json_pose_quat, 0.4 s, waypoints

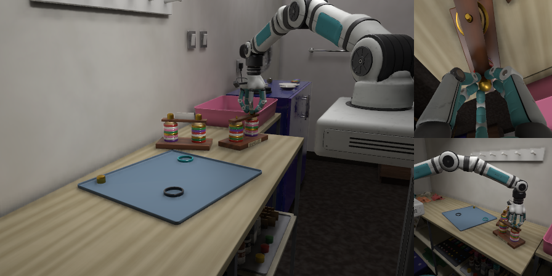R 559 -519 137, 0 0 -100, 18 -98 0, 29, tips 0 -20 145, 21 -11 146, 23 15 146, -15 13 143, -16 -7 142. Base. Camera 36 965 443, 43 -86 -27, -89 -45 0
{"arm": {"position": [0.559, -0.519, 0.137], "rotation": [0.000, -0.996, -0.092, 0.002], "gripper": 0.029, "thumb": [0.000, -0.020, 0.145], "index": [0.021, -0.011, 0.146], "middle": [0.023, 0.015, 0.146], "ring": [-0.015, 0.013, 0.143], "little": [-0.016, -0.007, 0.142]}, "base": [0.000, 0.000, 0.000]}

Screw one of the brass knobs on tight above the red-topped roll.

{"arm": {"position": [0.559, -0.519, 0.135], "gripper": 0.027, "thumb": [0.000, -0.018, 0.147], "index": [0.019, -0.006, 0.147], "middle": [0.012, 0.016, 0.147], "ring": [-0.015, 0.022, 0.146], "little": [-0.018, -0.006, 0.147]}, "base": [0.000, 0.000, -0.001]}
